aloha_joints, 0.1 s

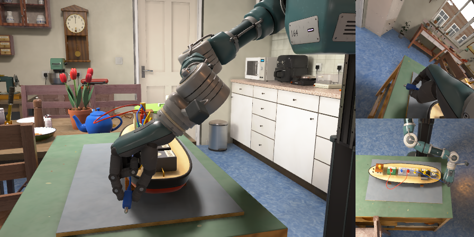R joints 59 -11 -92 71 14 -82 92, 527 244 909, 13 1 -99, 99 -5 13, 1, tips 15 36 125, 16 60 125, 6 45 63, -10 42 56, -22 41 51. Torso joints 805. Camera 496 734 1136, -11 -98 -19, -99 11 0
[1.023, -0.189, -1.606, 1.231, 0.253, -1.436, 1.614, 0.01, 0.015, 0.036, 0.125, 0.016, 0.060, 0.125, 0.006, 0.045, 0.063, -0.010, 0.042, 0.056, -0.022, 0.041, 0.051, 0.805]

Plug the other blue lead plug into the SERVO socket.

[1.045, -0.154, -1.628, 1.325, 0.204, -1.436, 1.495, 0.00, 0.019, 0.066, 0.111, 0.021, 0.031, 0.112, 0.006, 0.045, 0.062, -0.010, 0.042, 0.056, -0.022, 0.041, 0.051, 0.805]
